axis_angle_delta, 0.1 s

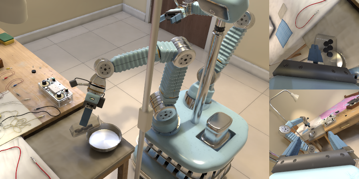R 315 -61 889, -6 100 -7, 92 3 -39, 94. L 106 634 748, -13 55 -82, 61 -61 -51, 0. Camera -572 1119 1568, 52 -59 -62, -71 -70 7

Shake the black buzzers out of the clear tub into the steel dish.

right position: 0.0 0.0 0.0; rotation: 0.48 -0.61 -0.64 0.1
left position: -2.4 -1.4 0.6; rotation: -0.18 0.69 -0.70 10.0; gripper: 0.0
